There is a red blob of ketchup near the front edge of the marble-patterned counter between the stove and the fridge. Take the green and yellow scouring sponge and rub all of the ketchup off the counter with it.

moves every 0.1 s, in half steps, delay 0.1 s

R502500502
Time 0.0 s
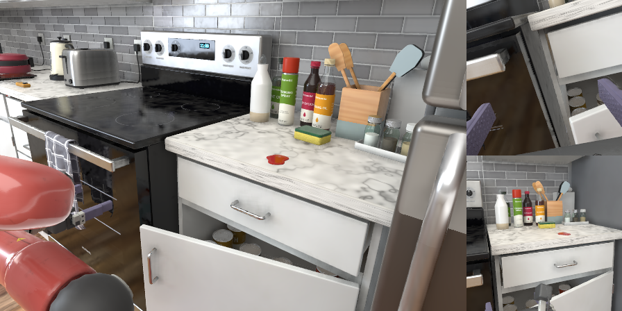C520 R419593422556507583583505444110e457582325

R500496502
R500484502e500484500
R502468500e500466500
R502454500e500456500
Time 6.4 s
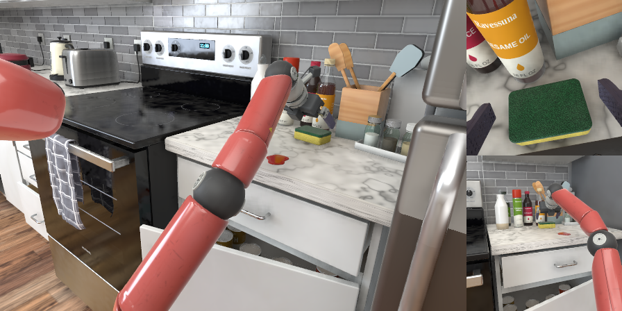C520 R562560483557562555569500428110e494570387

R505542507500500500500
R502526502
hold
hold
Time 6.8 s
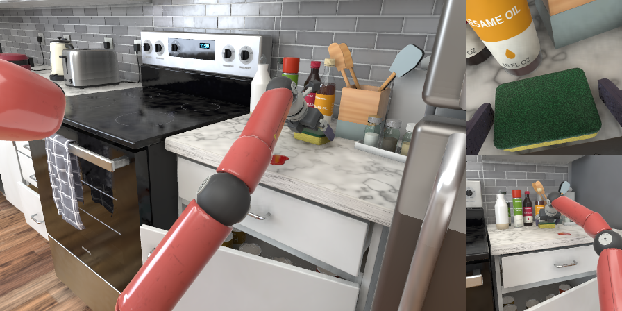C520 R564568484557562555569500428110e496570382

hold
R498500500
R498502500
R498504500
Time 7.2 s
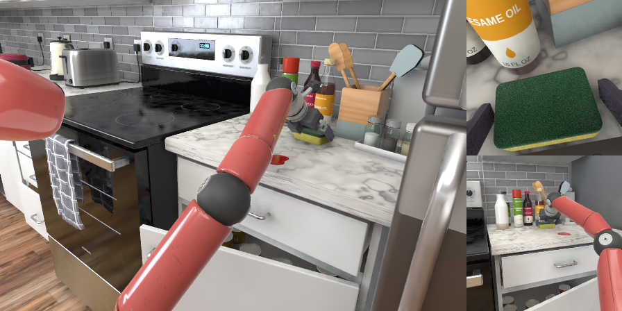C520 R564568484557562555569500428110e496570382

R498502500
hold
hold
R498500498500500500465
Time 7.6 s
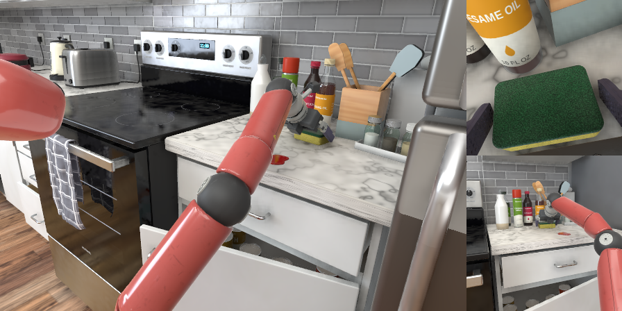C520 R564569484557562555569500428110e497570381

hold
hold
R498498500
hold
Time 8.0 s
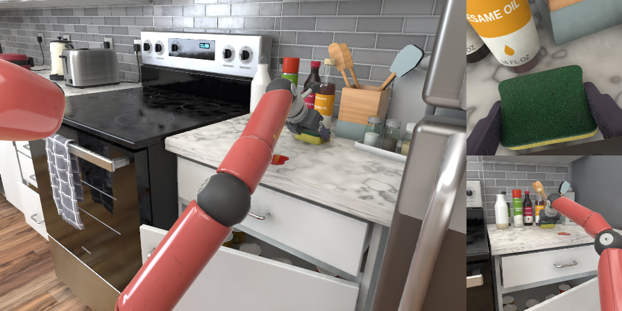C520 R564568484557562555569500428077e496570381

hold
hold
hold
hold
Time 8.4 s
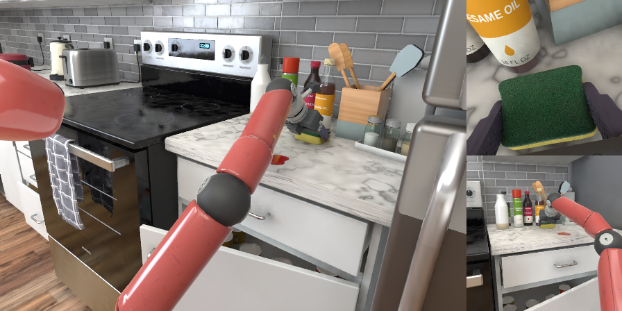C520 R564569484557562555569500428077e497570381

hold
hold
hold
R490480488500502500500
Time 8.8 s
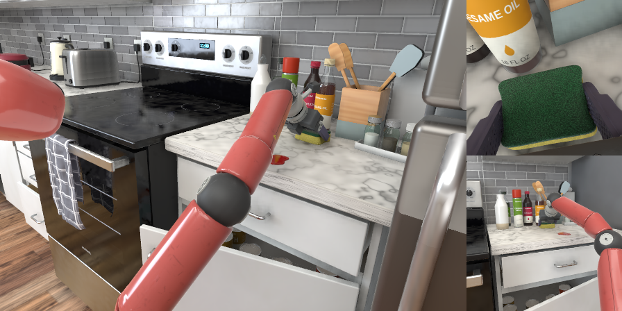C520 R564569484557562555569500428077e497570381

R478462474500504500500
R465456454500516498500
R457464440500528500500
R448476431500532500500
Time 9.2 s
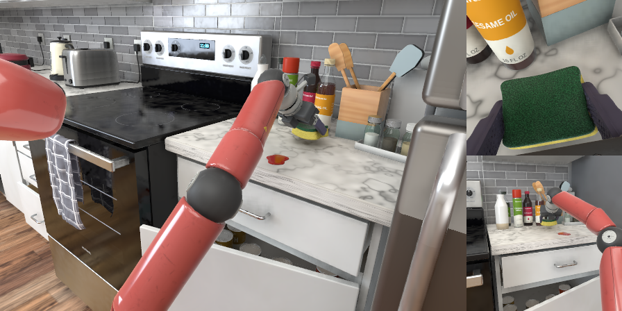C520 R558562477561561550563500422077e492566378

R447490427500534500500e418452454
R446496424500536500500e407456461
R446498424500534500500e404462470
R446500424498534502500e398470479
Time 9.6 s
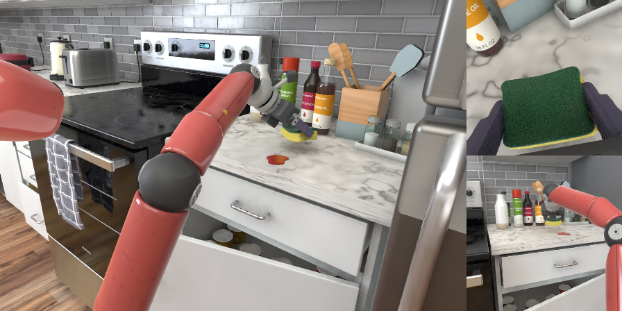C520 R546559459573561530538501407077e469554367

R447502428498532502500e381474497
R453510440498528500500e358484525
R460516449498526500500e354498547
R465516456500520500500e383508544
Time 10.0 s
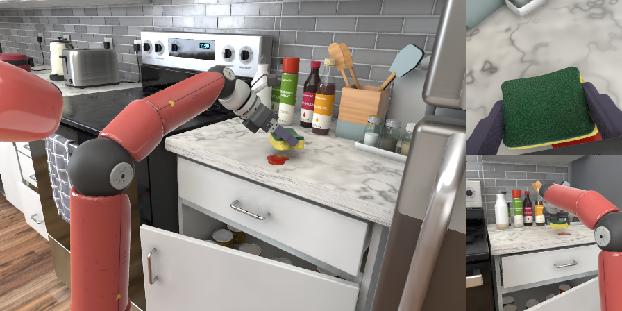C520 R536562445578561513516500401077e439551371

R470516461500512502500e415510523
R480510472500506502500
R492504487
hold
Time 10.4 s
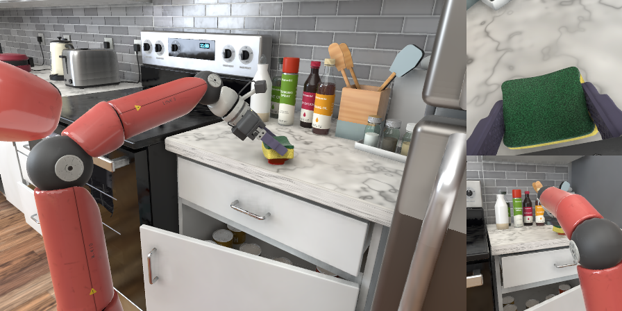C520 R531564440578562508510500401077e428552375

R502500498500500500500
hold
hold
R500498500
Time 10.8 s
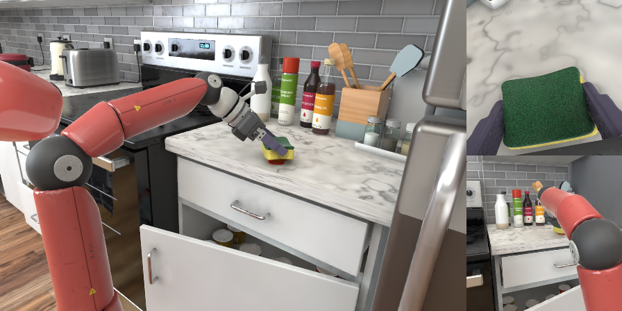C520 R531564439578562508510500401077e427552374

R500500500
R504510501
R508520501
R506522501
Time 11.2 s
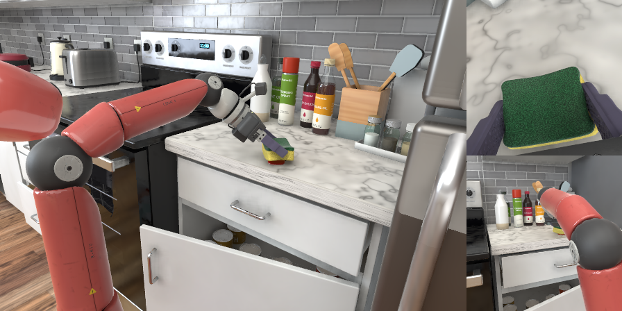C520 R532566440578562508510500401077e427552375

R502518500
R499512504
R499510506
R498506500
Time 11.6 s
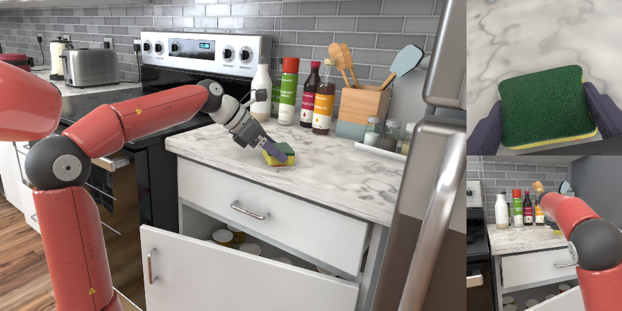C520 R532569440579561508510500401077e427552375

R497504493
R500502490
R506502489
R507502497
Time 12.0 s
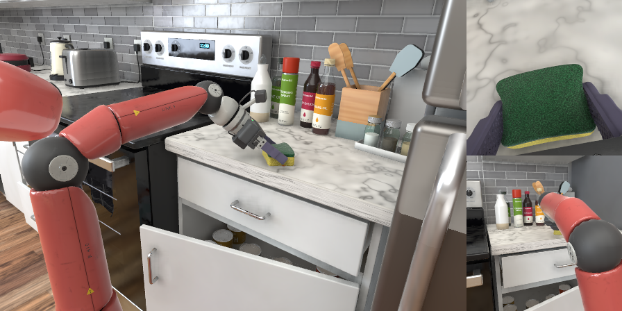C520 R532569439579561508510500401077e425553375

R507502507
R502502514
R495502515
R493502503
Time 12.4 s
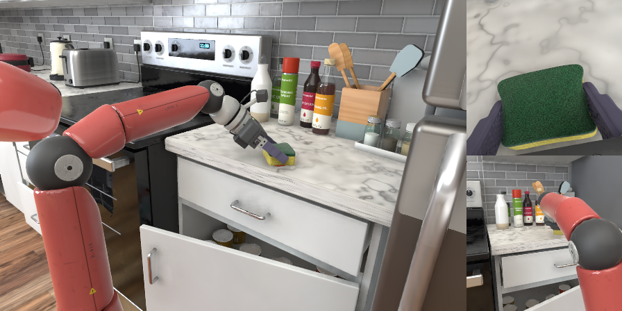C520 R532569441578561508510500401077e427552375

R496502487
R502502478
R506498475
R507484481
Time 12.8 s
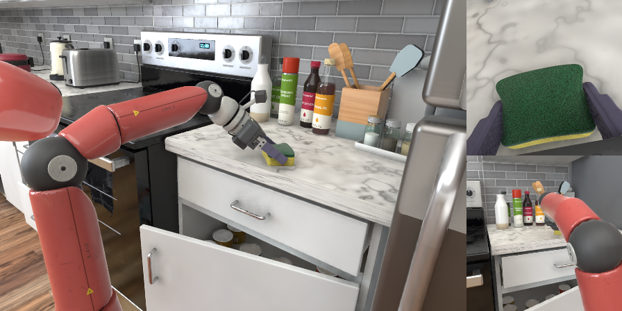C520 R532569438578561508510500401077e425553374

R507472495
R518478511
R529492519
R526512514
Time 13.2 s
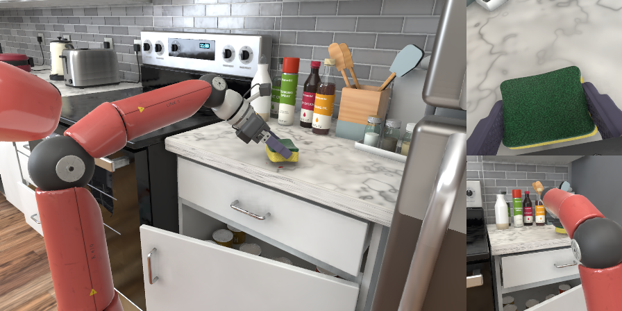C520 R536565439578562508510500401077e432551374

R513524510
R502522512
R498512512
R496506501
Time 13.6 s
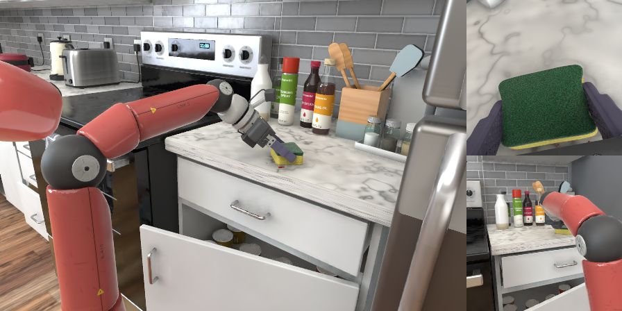C520 R537569441578562508510500401077e434551374

R494504489
R499502482
R507502481
R511502496
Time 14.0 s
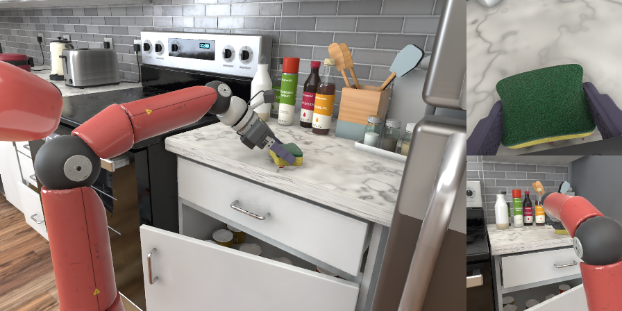C520 R537569439579561508510500401077e431552374

R508502513
R500502522e530496493
R493502521
R491502503
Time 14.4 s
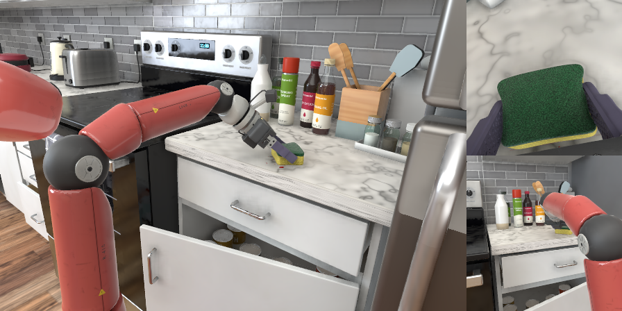C520 R538569442578562508510500401077e435551373

R495502481
R501502470
R507502471
R509502493
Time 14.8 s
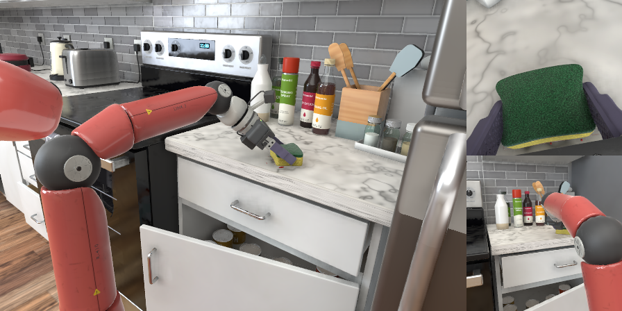C520 R537569438579561508511500401077e431551373

R506498515
R493484515
R477472504
R456476497
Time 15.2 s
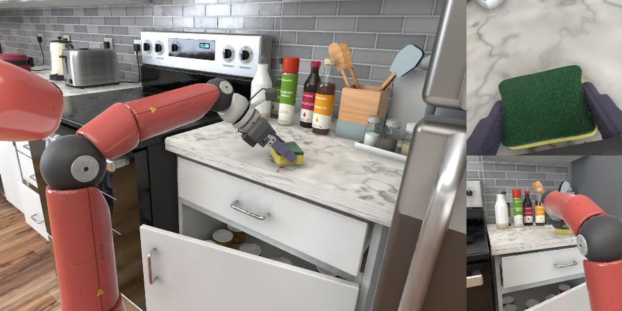C520 R537567440578562508510500401077e434551373

R446492493
R458510495
R478524498
R493522505
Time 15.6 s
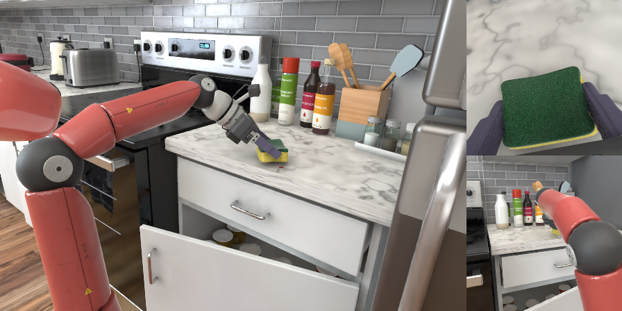C520 R527567440578561508510500401077e424553374

R496514510
R498508500
R496504489
R501502482
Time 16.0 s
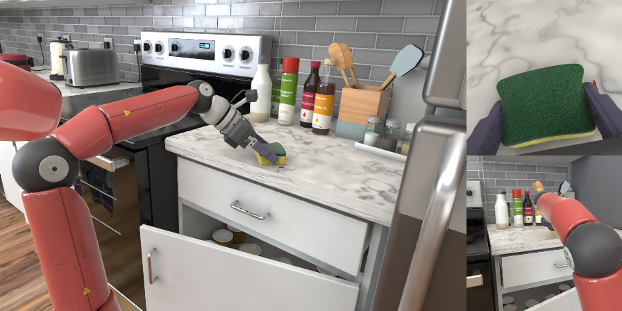C520 R526569440579561508510500401077e421553375

R507502481
R511502496
R510502512
R502502523
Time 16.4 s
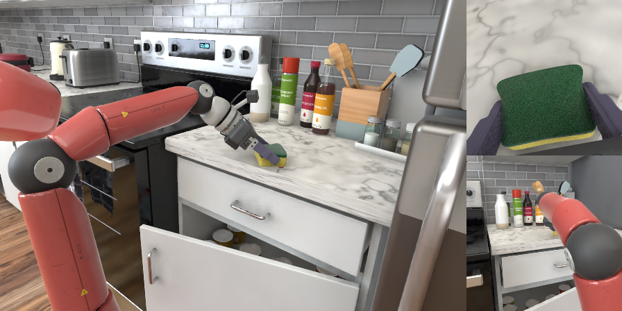C520 R527569438579561508510500401077e420553374

R494502521
R493502503
R495502483
R503502470
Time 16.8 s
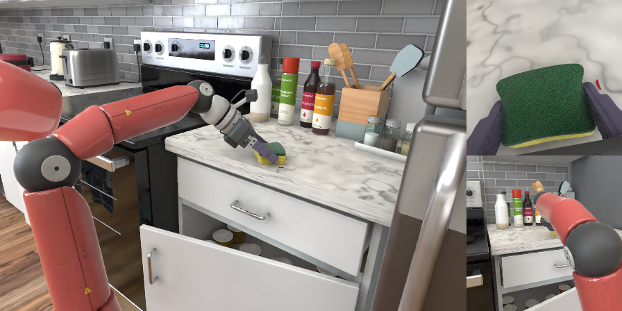C520 R526569440578561508510500401077e422553375

R509502471
R511502494
R509496518
R505480521
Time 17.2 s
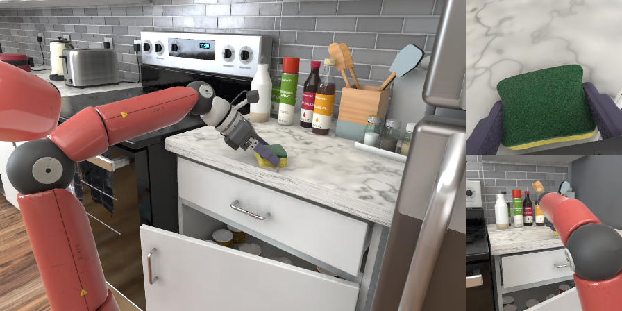C520 R527569438578561508510500401077e422553374

R497464518500496500500
R491452519500484500500
R486452526500474502500
R483456532500470502500
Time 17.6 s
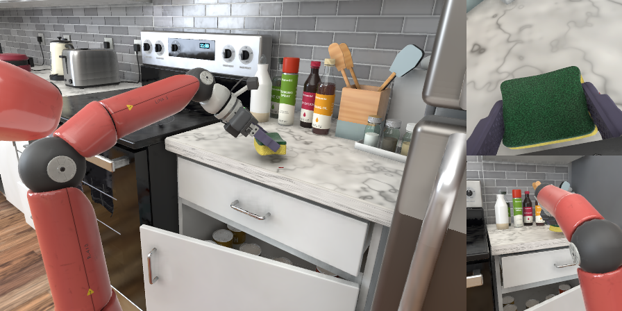C520 R525560443577562516521500402077e426552372

R480460537500470500500
R480468537500474500500
R480474533500478502500
R483480528500480502500
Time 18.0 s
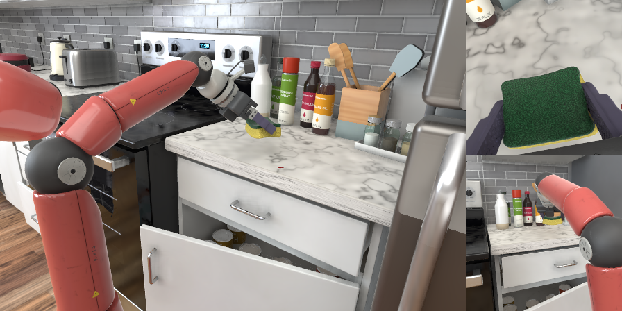C520 R521552451571563531540500408077e431551370

R489486520500484500500
R494492511
R497496504
hold
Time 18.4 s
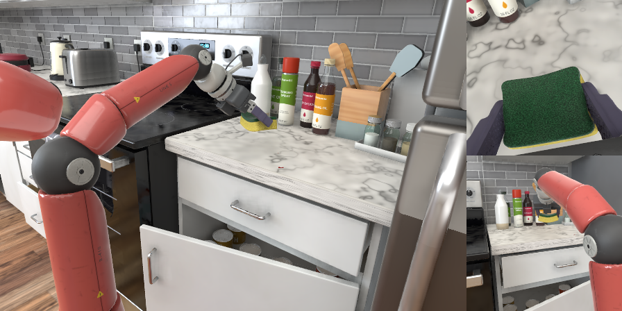C520 R519550454569563536546500411077e433551370

hold
hold
hold
R502500498
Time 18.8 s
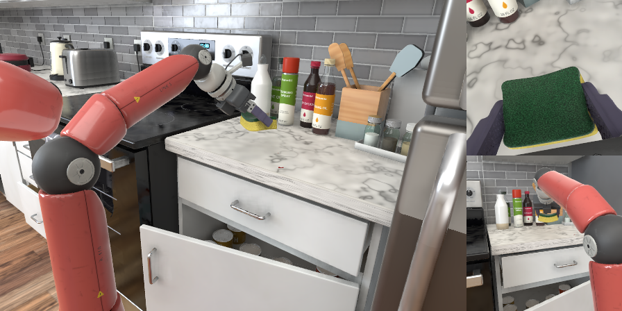C520 R519550454569563536546500411077e433551370

hold
R502502500
hold
hold
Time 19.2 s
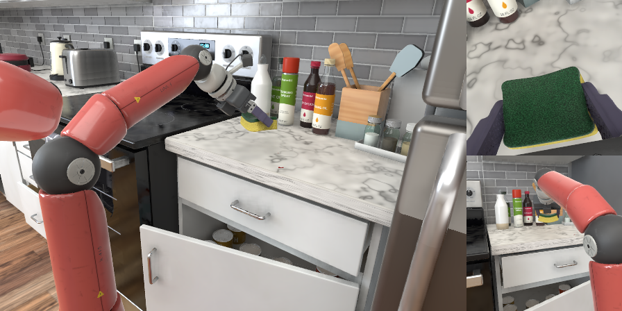C520 R519551455569563536546500411077e433551370

R503500494
R512506476500506500500
R522514453500514500500
R531520432502522498500
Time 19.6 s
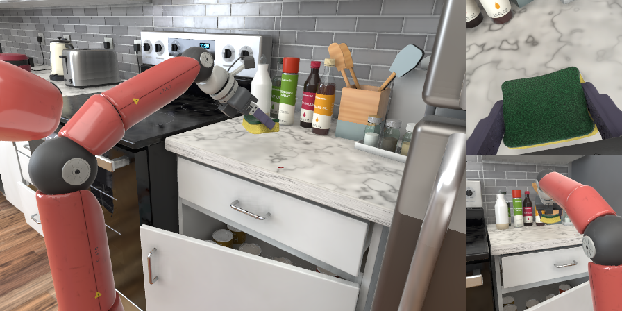C520 R521552451570563533543500410077e431551370

R538526415502526498500e460506498
R541528411500526498500
R538532417500524500500
R528542440500520500500
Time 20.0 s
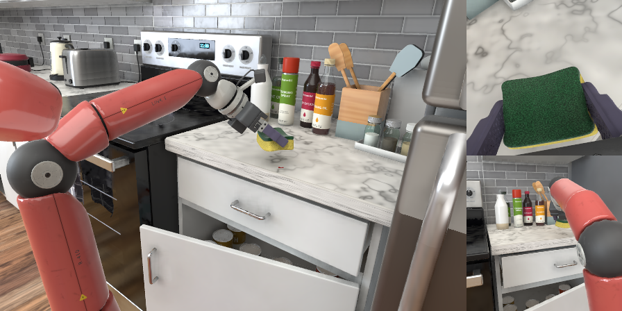C520 R530559431576562519524500403077e421553370

R516550466498512500500
R507548485498506500500
R503538494
R504520503
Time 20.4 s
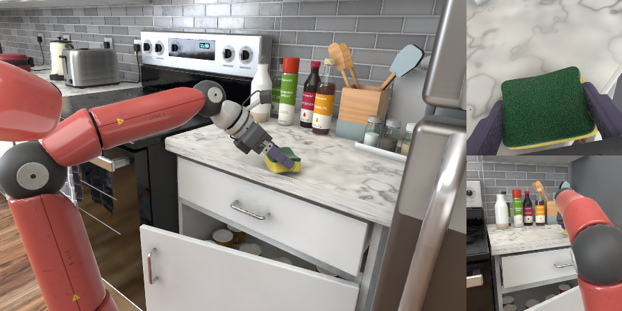C520 R532569426578562514518500402077e417554370

R505508505
R504506499
R503504494
R499504494
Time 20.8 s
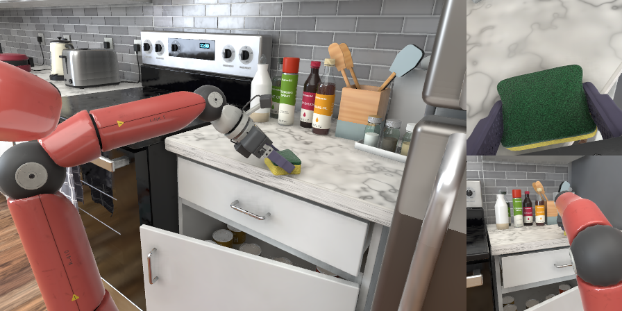C520 R533569426578561514518500402077e417554371

R493504495
R491502503
R496502512
R506502511
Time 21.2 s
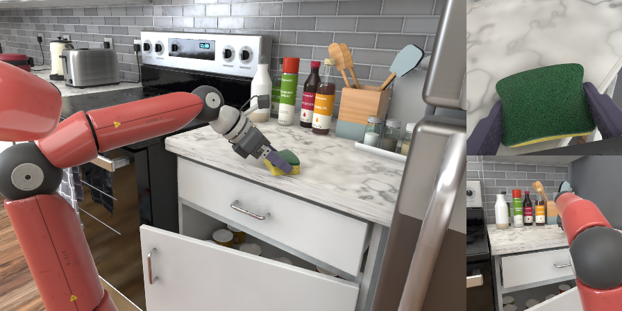C520 R532569427578561514518500402077e416554371

R513502506
R513502496
R509502485
R496502487
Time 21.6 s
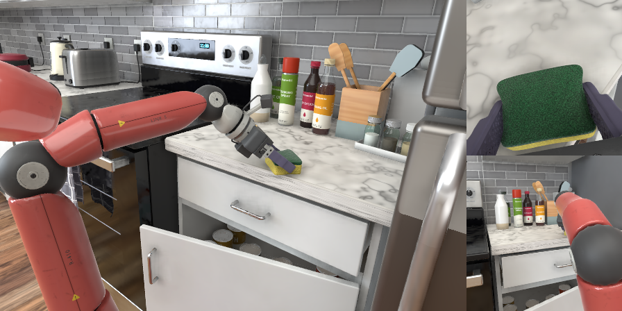C520 R533569426578561514518500402077e418554370

R487502496
R484502510
R487498518
R488480510
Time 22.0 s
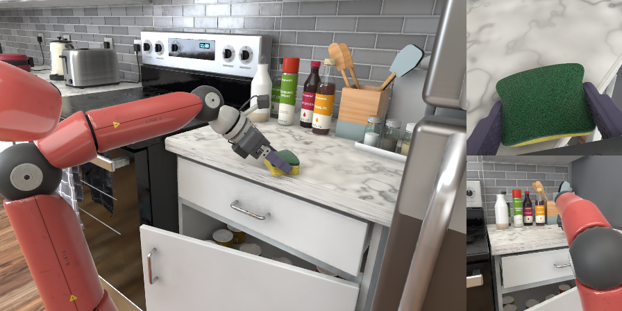C520 R531569426578561514518500402077e416554371

R485460493500502502500
R470450473501510508500
R454452456499520516500
R448466449499522518500
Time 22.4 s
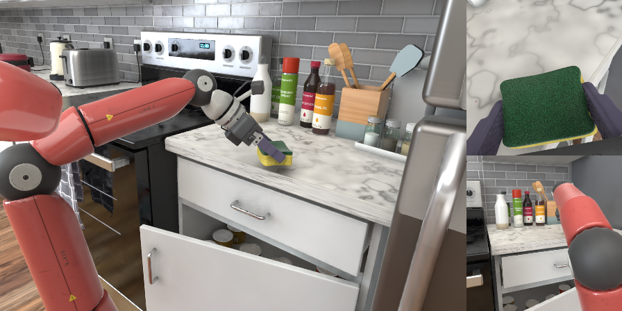C520 R526561423576565510513501401077e415554371

R447482451499520516500
R454490458498518514500
R465492466498514512500
R481496481
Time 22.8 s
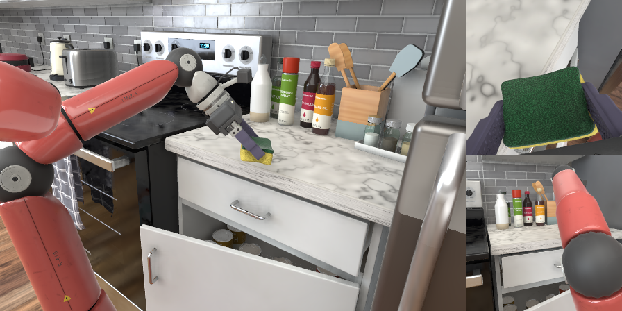C520 R515557413568573499498500400077e412556372

R495498493500502502500
hold
hold
hold
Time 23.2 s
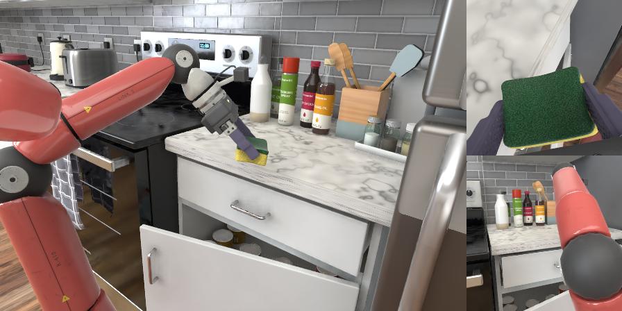C520 R513556412567574498496500400077e411556372

hold
R504500501
hold
hold
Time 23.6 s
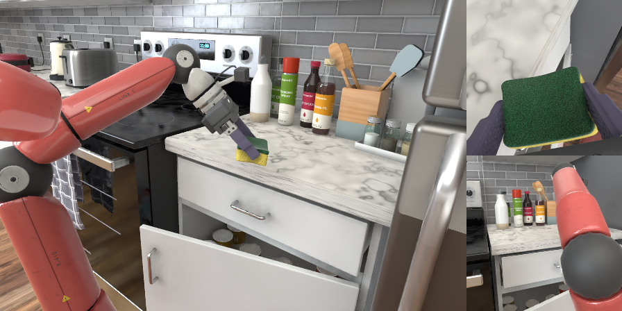C520 R513556412567574498496500400077e411556372

hold
R515500521500494498500
R531502544500486498500
R549502563501478496500
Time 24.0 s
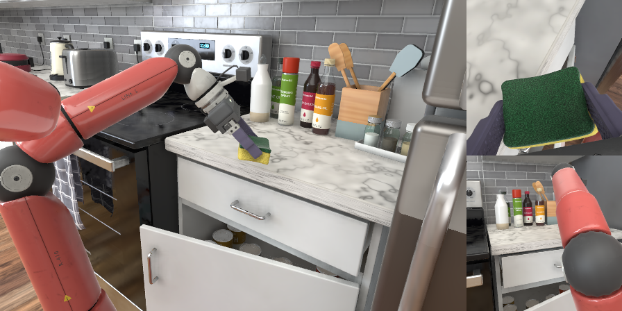C520 R516556416568574501501500400077e414555372

R557502574503474494500
R559502583503470492500
R561502585503470492500
R559502585503470494500
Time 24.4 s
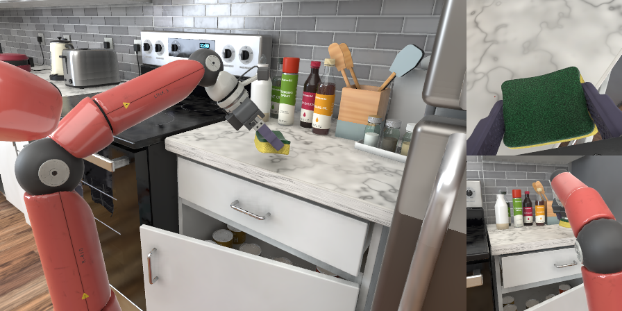C520 R529557434569570517522501403077e430551370

R559500585503470494500
R559500587503470492500
R559500587505470493500e621510491
R559502585505470493500
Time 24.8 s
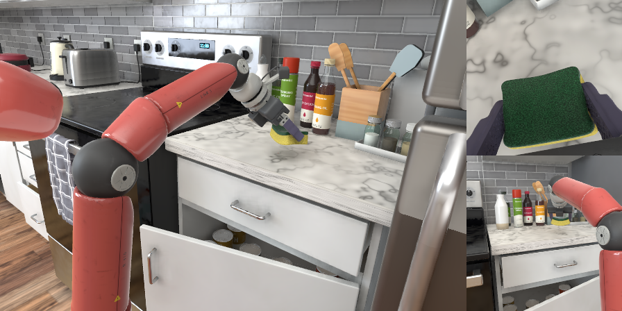C520 R542557452567567533543502410077e456551368

R557502588503468492500
R557500584503470492500
R556500582503472492500
R552504577503480494500
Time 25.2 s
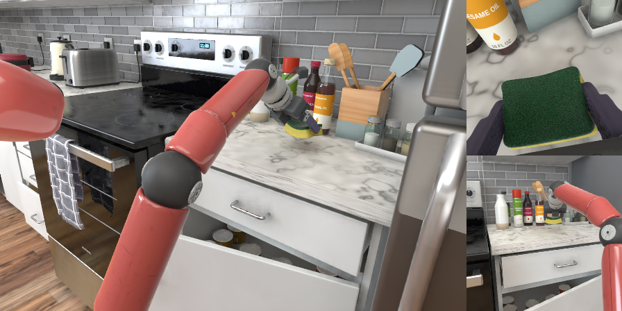C520 R555558471560563549563500422077e480559375

R548510569503490496500
R536526552
R523538534
R512538516
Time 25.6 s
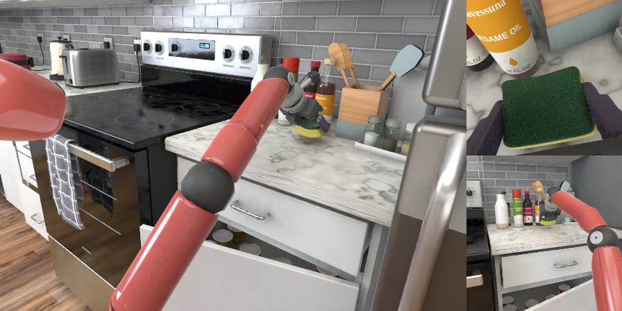C520 R563563483559562552566500425077e489566385

R503530505
R500516498
hold
hold
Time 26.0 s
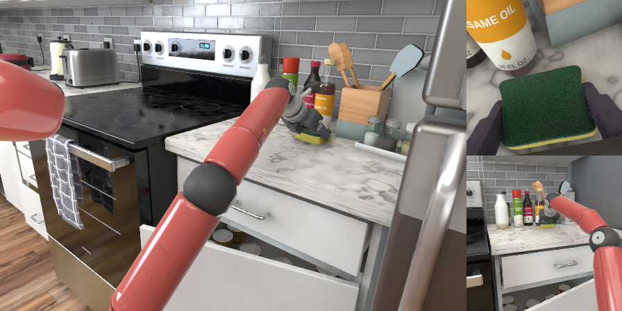C520 R564568484559561552566500425077e490567384

hold
R498500500498500500533
hold
hold
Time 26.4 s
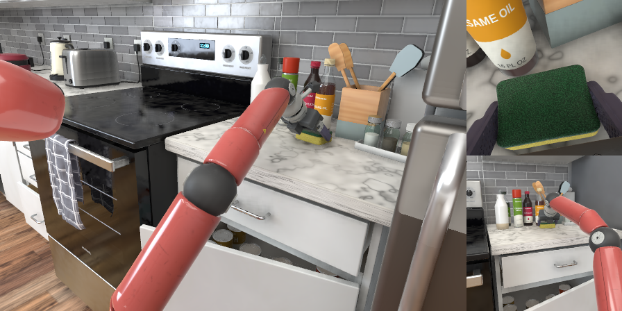C520 R564569484559562552566500425100e490567384

hold
hold
hold
hold
